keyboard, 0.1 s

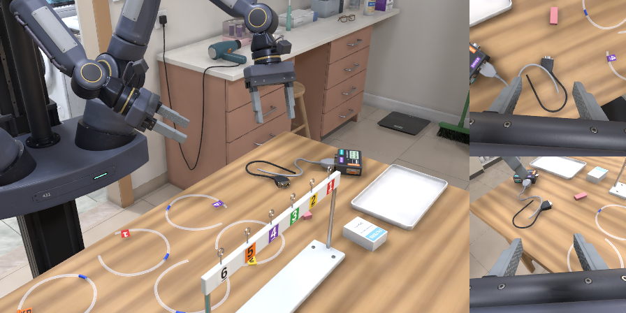R -121 454 957, 85 53 1, 2 0 -100, 70. L 93 449 1018, 14 90 -42, -94 0 -33, 70. Camera 605, 0 48 88, 100 0 0

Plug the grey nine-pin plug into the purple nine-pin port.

esc
